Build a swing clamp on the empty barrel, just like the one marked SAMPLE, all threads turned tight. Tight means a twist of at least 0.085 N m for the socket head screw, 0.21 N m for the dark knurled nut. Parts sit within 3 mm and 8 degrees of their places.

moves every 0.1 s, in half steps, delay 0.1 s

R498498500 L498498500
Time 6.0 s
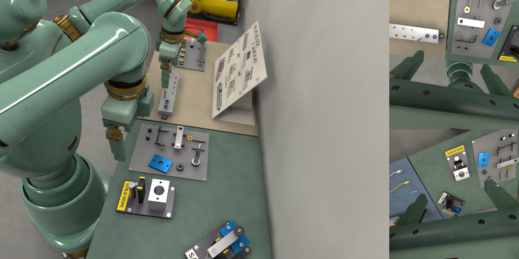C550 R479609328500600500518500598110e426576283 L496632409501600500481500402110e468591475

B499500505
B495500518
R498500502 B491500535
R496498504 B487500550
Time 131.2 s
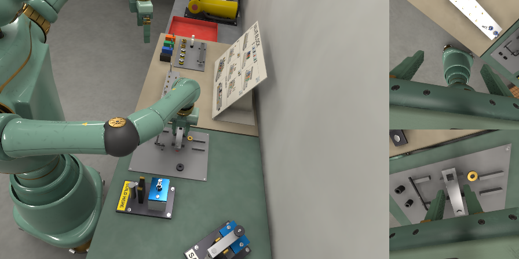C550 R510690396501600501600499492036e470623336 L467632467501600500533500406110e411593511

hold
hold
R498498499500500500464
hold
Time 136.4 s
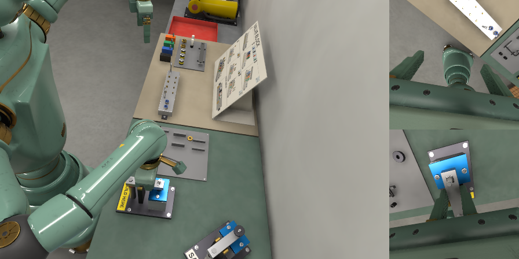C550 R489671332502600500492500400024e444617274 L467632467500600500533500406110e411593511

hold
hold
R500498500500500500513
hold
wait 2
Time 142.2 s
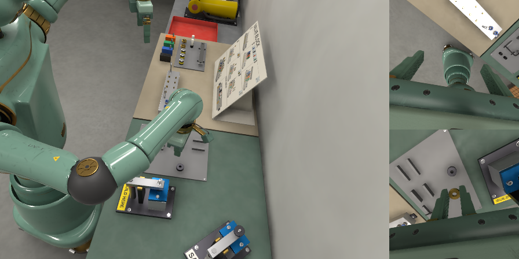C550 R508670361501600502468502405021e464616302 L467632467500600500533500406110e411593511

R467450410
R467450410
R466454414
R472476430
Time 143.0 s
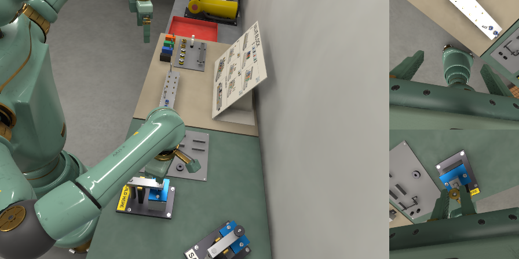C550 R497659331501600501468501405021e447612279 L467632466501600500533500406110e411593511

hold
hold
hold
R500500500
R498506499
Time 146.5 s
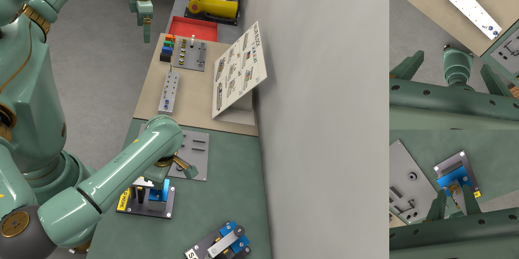C550 R497663332501600501469501405032e447615278 L467631466501600500533500406110e411593511

R518474540500456500500
R524498556500438500503
R527518559498428499500
R526528557499426498500
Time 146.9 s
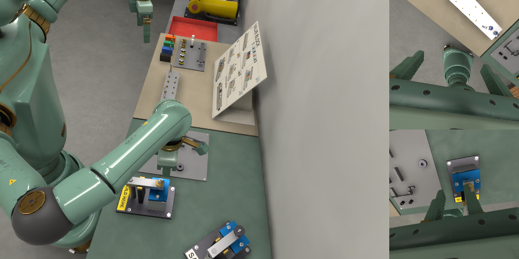C550 R502661342500600501511501401036e454611287 L467632467501600500533500406110e411593511

R523540552501426498500
R521548545500426500500
R517554542500426500500
R517558542501426498503
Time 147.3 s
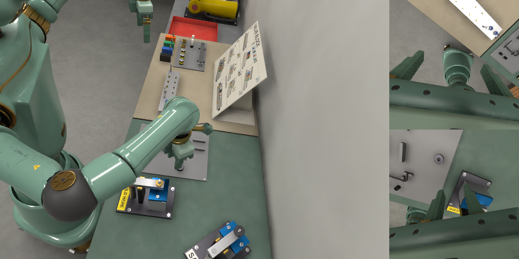C550 R506669351500600500556500417036e459612294 L467631466501600500533500406110e411593511

R518558540501426498500
R518558538501428498500
R517556538501432498500
R514554533501440498500
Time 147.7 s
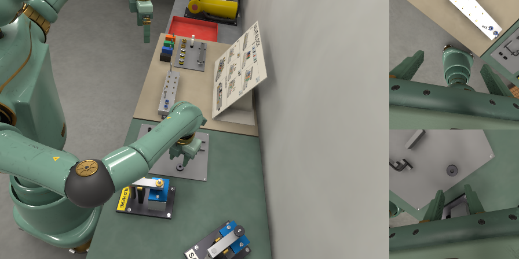C550 R510681360501600500590499457039e464617303 L467632467501600500533500406110e411593511

R507546519501464498500
R502538507
R500520500502498501500
hold
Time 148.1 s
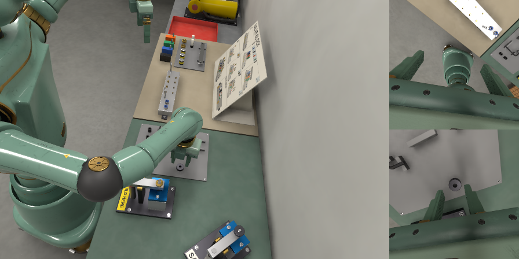C550 R512690364501600500598499478039e466622308 L467632467501600500533500406110e411593511

hold
hold
R500514500
R502528499499502498500
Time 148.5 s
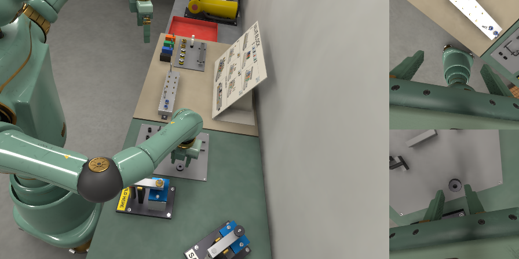C550 R512691364501600501598499479039e466622308 L467632467501600500533500406110e411593511

R501534498
R500530500
R498518501
hold
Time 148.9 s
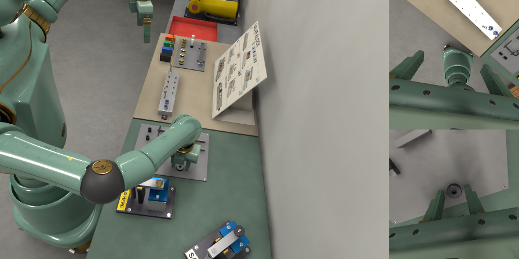C550 R512698364501600500597499478039e467626309 L467632467501600500533500406110e411593511

R500498500
R500498500500500500461
hold
hold
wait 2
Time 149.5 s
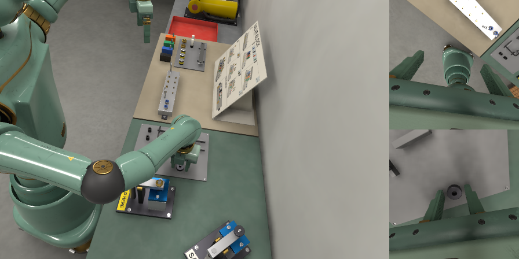C550 R512698364501600500597499478035e467626309 L467632467501600500533500406110e411593511

hold
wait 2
R498480499
R497460497500496500500
R493442488500480500500
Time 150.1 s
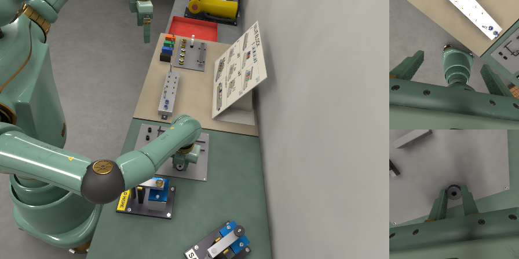C550 R512697364502600500597498478027e467626309 L467632467500600500533500406110e411593511

R488432476500460500500
R482428466500442500500
R480430461499430502500
R478432459498426501500
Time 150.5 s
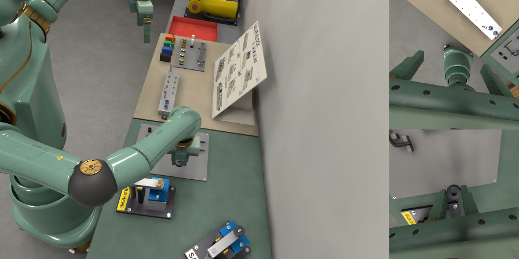C550 R510683359502600501600498504027e464617303 L467632467500600500533500406110e411593511

R478430459498424501500
R477430456498424501500
R477432456499424502500
R474438451500426500500
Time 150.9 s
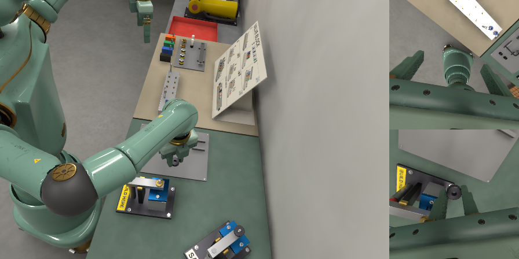C550 R505669351502600500583498556027e458608295 L467632467500600500533500406110e411593511

R473444447498426499500
R468452441498424501500
R467464439498426501500
R473490449499442502500
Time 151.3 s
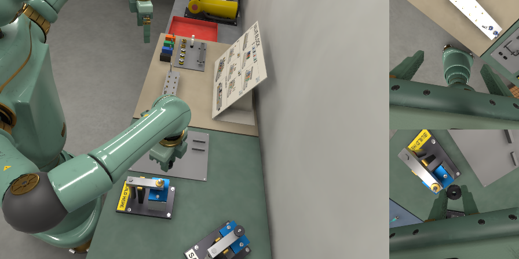C550 R500657340503600501542498591027e450602285 L467632467500600500533500406110e411593511

R481514464499460502500
R491530481498478501500
R496534493
R498522499500500500500
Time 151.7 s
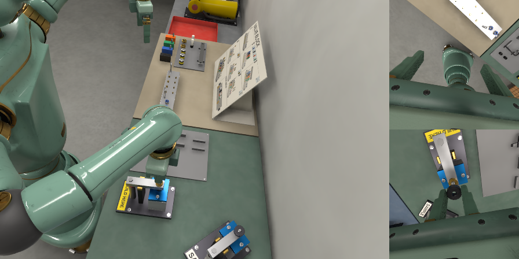C550 R496658332502600501511499599027e444604279 L467632466500600500533500406110e411593511

hold
R498498499
hold
hold
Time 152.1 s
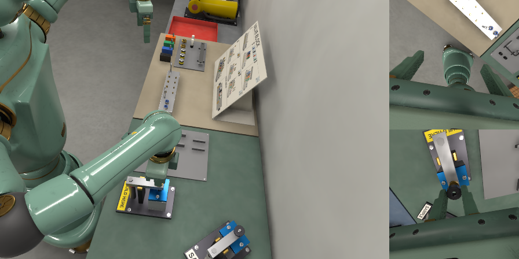C550 R496661332502600501511499599027e445605279 L467631466501600500533500406110e411593511

R500504500
R500508500
R498510499
R498510499
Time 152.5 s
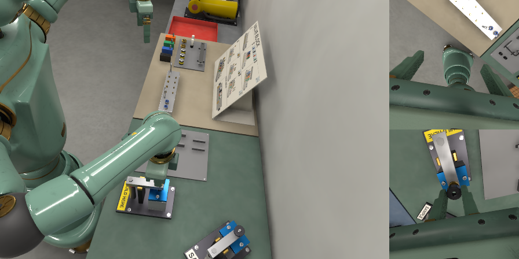C550 R496662332502600501511499599027e445605279 L467632466501600500533500406110e411593511

R500512500
R500512500
R498510499
R498508499
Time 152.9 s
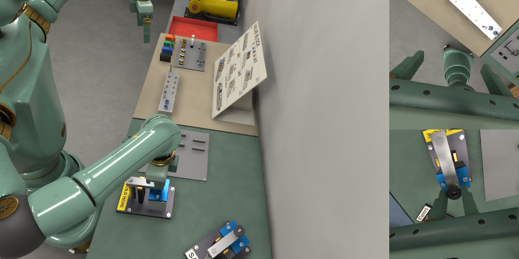C550 R496665332502600501511499599027e445607279 L467632466501600500533500406110e411593511

R498498499
hold
hold
hold
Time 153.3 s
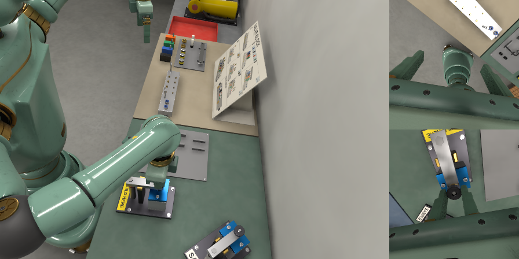C550 R496665332502600501511499599027e445607278 L467632466500600500533500406110e411593511

hold
hold
R500498500499546502500
R500498500499594504500
R499498502499614504500
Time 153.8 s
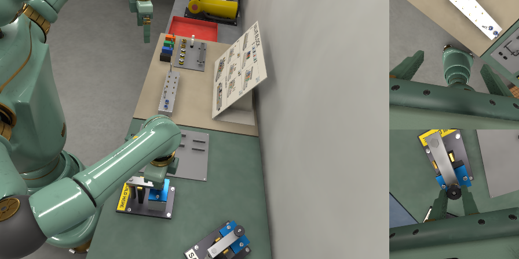C550 R496665332501600501533499594027e445607278 L467632466501600500533500406110e411593511

R498498499499614502500
R498500499500614500500
R498500499500614500500
R498498499498614499500
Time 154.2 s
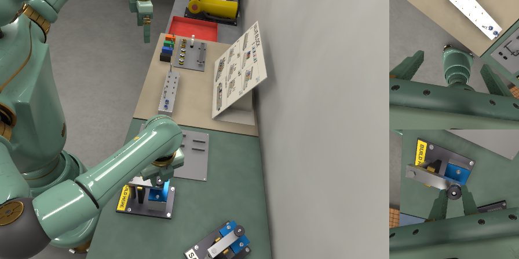C550 R496665332500600501592499539027e446609278 L467631466501600500533500406110e411593511

R498498499500614500500
R499498502500614500500
R500498500500616500500e504506501
R498498499500616500500
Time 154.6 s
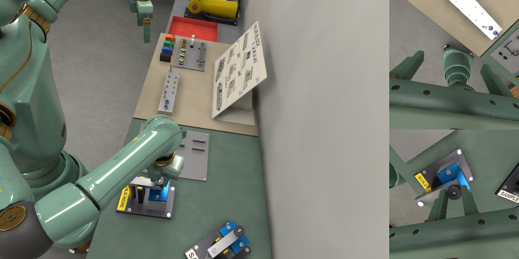C550 R496665332500600500591500458027e446612278 L467632466501600500533500406110e411593511

R498498499500614500500
R498498501500614500500
R499498502499616502500
R498498499499616502500
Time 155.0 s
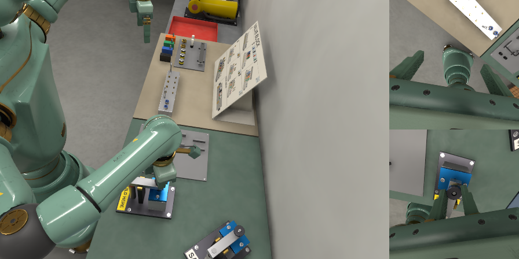C550 R496665332501600500529500404027e447613278 L467632466501600500533500406110e411593511

R498500499500614500500e502506501
R498500499500614500500
R498500501498614499500
R500500500498616501500
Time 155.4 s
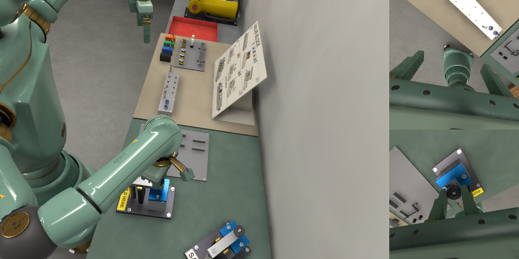C550 R496665332500600501448501415027e447615278 L467632467501600500533500406110e411593511

R500498500499616502500
R498498499500614500500
R498498501500614500500
R498498501500614500500
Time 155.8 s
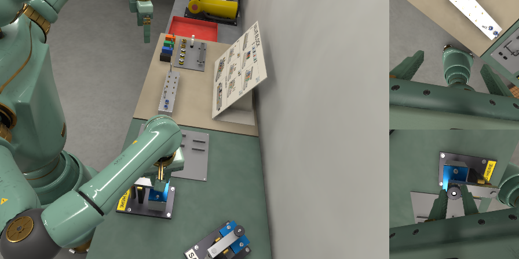C550 R496665332501600500402501482027e447618278 L467632466500600500533500406110e411593511

R499498502499614502500
R498498499499616502500e503508503
R498498499500608500500
R498498499500568500500
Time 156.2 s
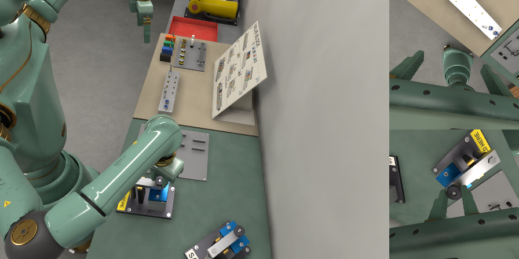C550 R496665332500600500421500561027e448621278 L467632466500600500533500406110e411593511

hold
hold
R498498501500500500500
hold
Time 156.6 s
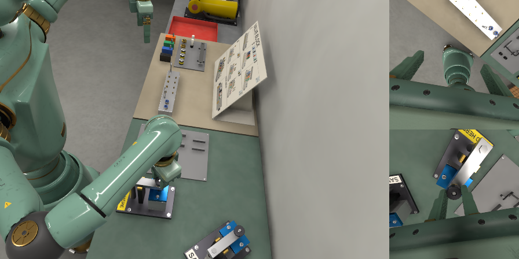C550 R496665332500600500435500576027e448622278 L467632466500600500533500406110e411593511

hold
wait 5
R498498501500502500510
R498498501500502500509
hold
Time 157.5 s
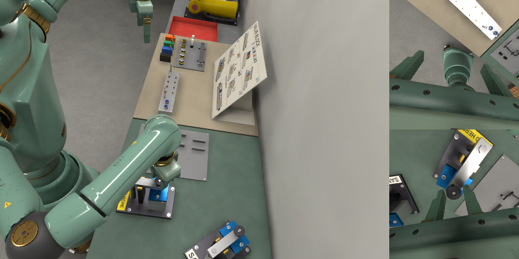C550 R496665332500600500435500576037e448622278 L467632466501600500533500406110e411593511

R500500500
R500500500500474500500
R500500500500430500500
R498498499502398501500
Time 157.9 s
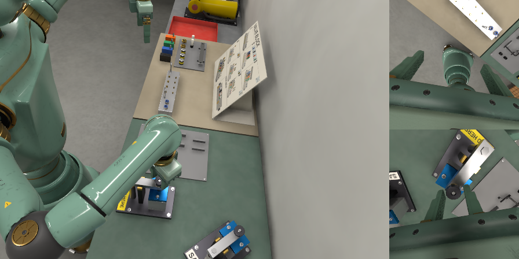C550 R496665332500600500425500567036e448622278 L467632466500600500533500406110e411593511

R498498499502386501500
R498500499500384500500
R500498500501384498500
R500498500501384498500
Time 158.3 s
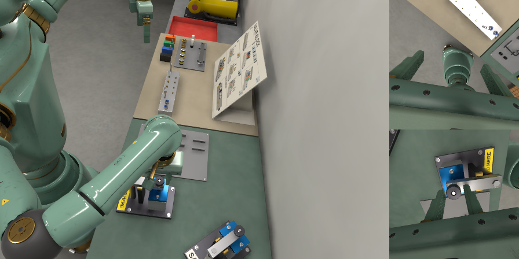C550 R496665332500600500400500490036e448619278 L467632466501600500533500406110e411593511

R500498500500384500500
R498500499500386500500
R498500499500386500500e496482499
R498498499500384500500
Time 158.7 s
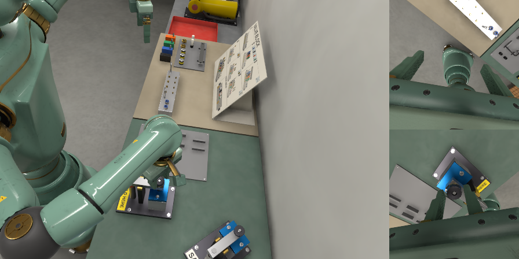C550 R496666332500600500441500419036e447617278 L467632467501600500533500406110e411593511

R500498500500384500500
R500498500502384501500
R498498499502386501500
R498498499501386498500
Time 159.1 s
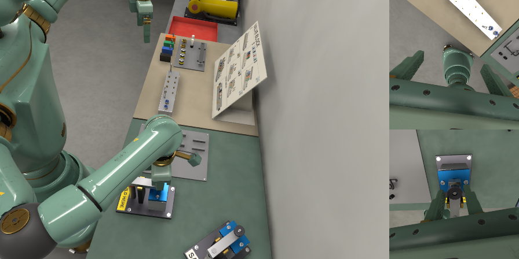C550 R496665332500600500522500402036e447614278 L467632467501600500533500406110e411593511

R498500499501384498500
R500500500500384500500
R500498500500386500500
R500498500502386501500
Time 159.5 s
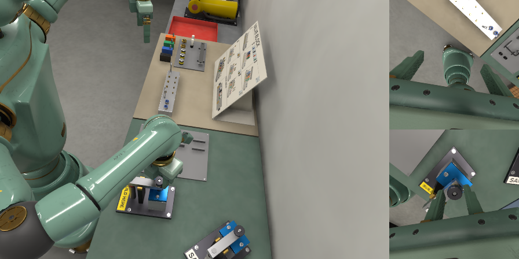C550 R496665332500600500588500452036e446612278 L467632466501600500533500406110e411593511

R498498499502384501500
R498498499500384500500e497482503
R498500499500384500500
R499498502500384500500
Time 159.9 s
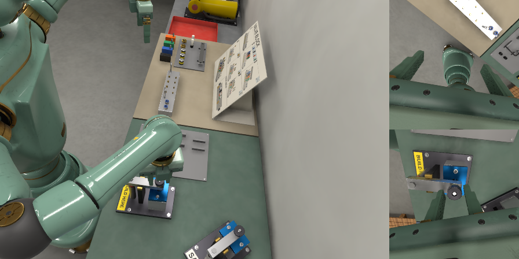C550 R496665332500600500594500533036e446610278 L467631466501600500533500406110e411593511

R500500500500384500500
R500498500500386500500
R498498499500386500500
R498498499500410500500
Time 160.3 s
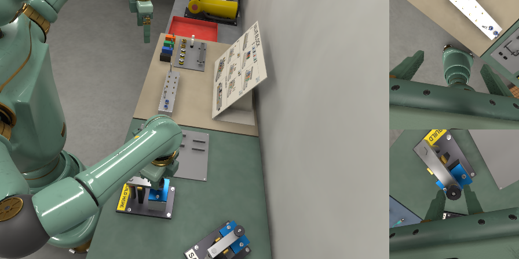C550 R496665332500600500528500596036e446607279 L467632467500600500533500406110e411593511

R498500499500454500500
R500500500
hold
hold
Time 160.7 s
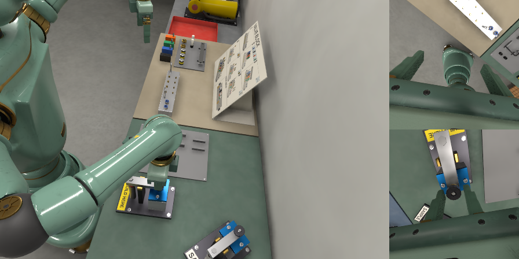C550 R496665332500600500507500600036e446607279 L467632466501600500533500406110e411593511

R498500499500500500464
hold
hold
hold
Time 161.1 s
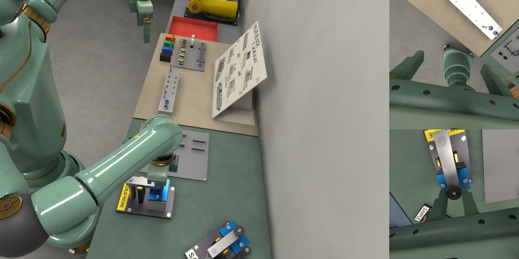C550 R496665332500600500507500600027e446607279 L467632467501600500533500406110e411593511

R498498499500526500500
R498498499500572500500
R500498500500604500500
R500498500500614500500
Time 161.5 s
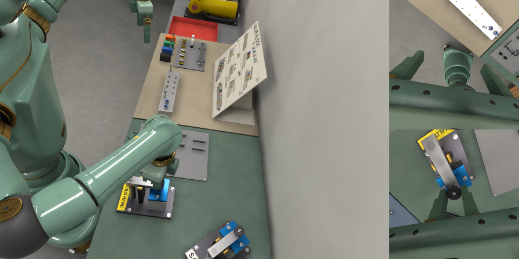C550 R496665332500600500540499592027e446607279 L467632466500600500533500406110e411593511

R498498499500614500500
R498498499500614500500e500502500
R498498499500616500500
R498498501499616502500
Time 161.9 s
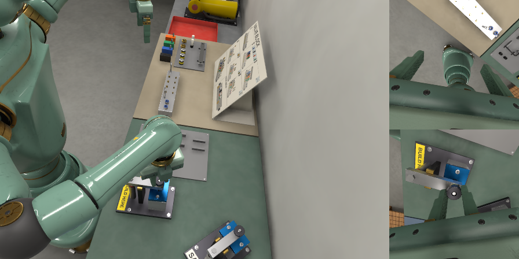C550 R496665332501600501595499531027e446609278 L467632466501600500533500406110e411593511

R498498501499616502500
R498498499500616500500
R498498499500616500500
R500498500500614500500
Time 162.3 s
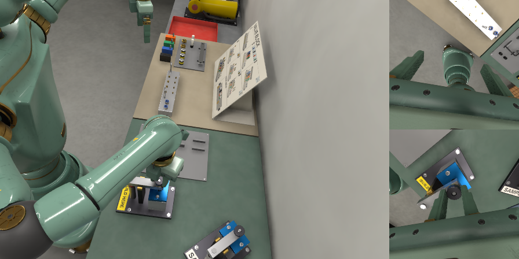C550 R496665332501600501586500449027e446611278 L467631466501600500533500406110e411593511

R499498502499614502500
R498498501500616500500
R498498501500616500500
R498500499500616500500
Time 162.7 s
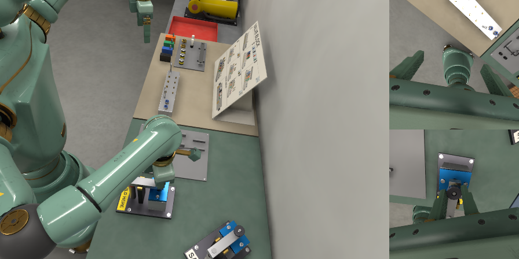C550 R496665332501600501520501402027e447614278 L467632466500600500533500406110e411593511

R500500500499616502500e502506501
R500500500499616502500
R498500499498614501500
R498500499498614499500
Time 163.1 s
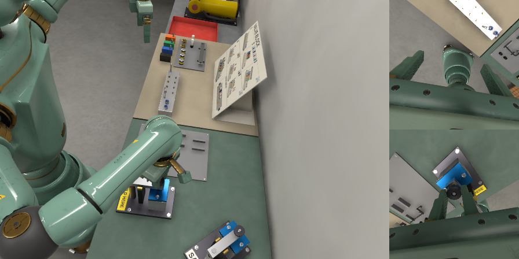C550 R496666332500600501439501420027e447616278 L467632467501600500533500406110e411593511

R498498501500616500500
R498498501500616500500
R498498499499616502500
R498498499499616502500
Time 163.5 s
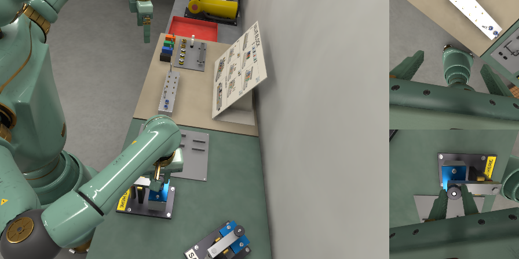C550 R496666332501600500400501492027e447619278 L467632466500600500533500406110e411593511

R498498501500616500500e502510501
R499498502500614500500
R499498502500590500500
R500498500500546500500
